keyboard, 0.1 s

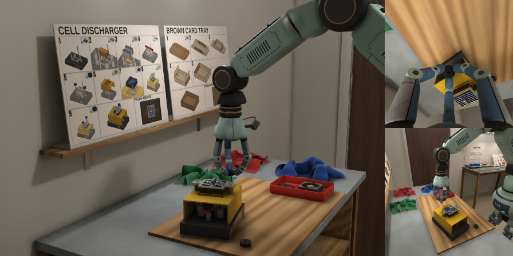R 100 366 1238, 0 100 0, 8 0 -100, 20, tips 0 -18 146, 16 9 145, -15 9 146. Base. Camera 495, 0 20 98, 100 1 0

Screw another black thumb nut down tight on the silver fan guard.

> a16 r12 s14 q8 x15
